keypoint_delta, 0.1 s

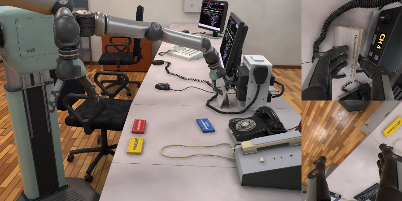R -252 367 891, 0 100 0, 75 0 66, 126, tips 0 -75 145, 23 74 147, 0 74 147, -23 74 147. L 423 583 1599, 40 91 -1, 91 -40 -5, 18, tips 0 19 144, 23 -16 146, 0 -17 146, -23 -17 146. Camera 666, 0 38 93, 100 0 0

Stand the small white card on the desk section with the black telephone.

R500500500500500500500500500 L499498500486507501514495499t500490497i500504499m500505499r500504499
